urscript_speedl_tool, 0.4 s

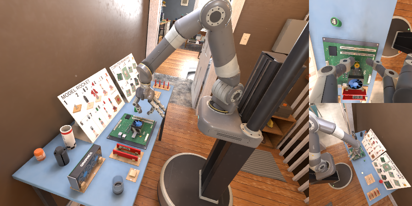R -3 570 754, 4 100 -1, 98 -4 -20, 31, tips 0 -28 176, 30 125 157, 0 26 178, -30 124 157. Base. Camera 672, 6 55 83, 99 -11 0

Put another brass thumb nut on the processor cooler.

speedl(in_tool([0.265, 0.041, -0.017, -0.01, 0.03, -1.00]), a=5)
rq_move(200)
set_thumb([0.000, -0.010, 0.002])
set_index([0.000, 0.001, -0.002])
set_middle([0.000, 0.010, 0.002])
set_ring([0.000, 0.003, -0.004])
set_base([0.000, 0.000, 0.000])
